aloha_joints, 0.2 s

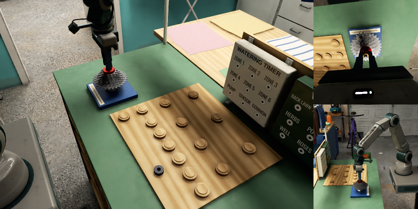R joints -39 21 -9 108 4 52 29, 459 244 995, 0 -1 -100, 2 100 -1, 16. Torso joints 516. Base. Camera 230 -464 1461, 39 63 -67, 86 -51 1
[-0.679, 0.372, -0.158, 1.878, 0.067, 0.902, 0.510, 0.14, 0.516, 0.000, 0.000, 0.000]

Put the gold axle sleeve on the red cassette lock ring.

[-0.678, 0.379, -0.156, 1.884, 0.068, 0.888, 0.509, 0.09, 0.516, 0.000, 0.000, 0.000]
